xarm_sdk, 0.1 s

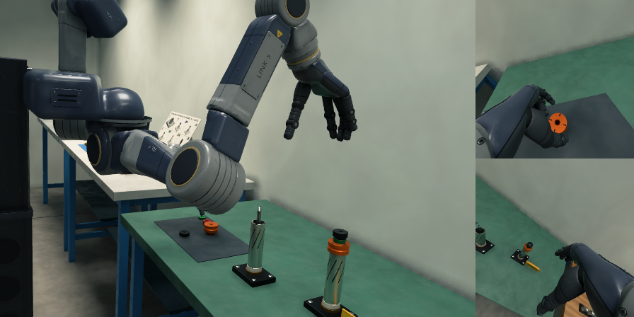R 374 -459 463, 0 0 -100, 100 0 0, 96, tips 15 -12 123, 21 106 124, 4 106 125, -13 107 122, -28 104 102. L 532 184 93, 6 -41 -91, -99 -16 0, 44, tips 15 -7 124, 15 -87 125, 7 -44 74, -10 -40 66, -21 -39 59. Base. Camera -160 -1034 549, 53 83 -19, 85 -53 8
right.set_servo_cartesian([373.9, -459.1, 462.9, -179.9, -0.1, 90.0])
right.set_gripper_position(850)
right.move_thumb(15.0, -11.9, 123.1)
right.move_index(21.1, 105.6, 124.2)
right.move_middle(4.0, 106.2, 125.3)
right.move_ring(-12.5, 106.7, 121.6)
right.move_little(-28.1, 104.4, 102.2)
left.set_servo_cartesian([532.4, 183.9, 93.3, 179.9, -24.3, -80.8])
left.set_gripper_position(386)
left.move_thumb(15.0, -6.6, 124.5)
left.move_index(14.6, -86.8, 125.4)
left.move_middle(6.6, -43.6, 74.1)
left.move_ring(-10.1, -40.2, 65.6)
left.move_little(-21.1, -39.3, 59.3)
base.move(0.0, 0.0, 0.0)

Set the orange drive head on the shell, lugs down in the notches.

right.set_servo_cartesian([373.9, -459.0, 462.9, -179.9, -0.1, 90.0])
left.set_servo_cartesian([535.1, 201.3, 72.5, 179.8, -23.9, -79.8])
left.set_gripper_position(385)
left.move_thumb(14.9, -7.1, 124.4)
left.move_index(14.7, -86.8, 125.4)
left.move_middle(6.6, -43.7, 73.9)
left.move_ring(-10.2, -40.6, 65.1)
left.move_little(-21.4, -39.3, 58.7)
